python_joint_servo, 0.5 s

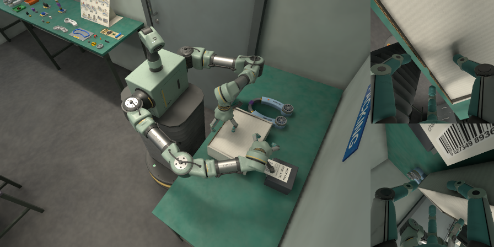R joints 83 19 -76 60 -83 83 -17, 613 25 113, -7 76 -64, -90 -33 -29, 68, tips 0 -42 146, 36 21 147, -36 21 146. L joints 91 19 -79 116 -129 124 56, 394 29 100, 2 0 -100, 100 1 2, 95, tips 0 55 147, 49 -28 147, -48 -28 147. Torso joints 250. Base. Camera 689 -555 1038, -41 42 -81, 81 58 -10
right.servo_j([1.450, 0.329, -1.319, 1.043, -1.451, 1.445, -0.303])
right.gripper.move(0.068)
right.move_thumb(0.000, -0.042, 0.146)
right.move_index(0.036, 0.021, 0.147)
right.move_middle(-0.036, 0.021, 0.146)
left.servo_j([1.593, 0.323, -1.379, 2.033, -2.245, 2.165, 0.973])
left.gripper.move(0.095)
left.move_thumb(0.000, 0.055, 0.147)
left.move_index(0.049, -0.028, 0.147)
left.move_middle(-0.048, -0.028, 0.147)
torso.move(0.250)
base.move(0.000, 0.000, 0.000)

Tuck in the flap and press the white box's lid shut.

right.servo_j([1.458, 0.269, -1.323, 0.976, -1.453, 1.444, -0.313])
right.move_thumb(0.000, -0.042, 0.147)
left.servo_j([1.638, 0.319, -1.354, 2.004, -2.191, 2.193, 0.945])
left.gripper.move(0.096)
left.move_thumb(0.000, 0.056, 0.146)
left.move_middle(-0.049, -0.028, 0.147)
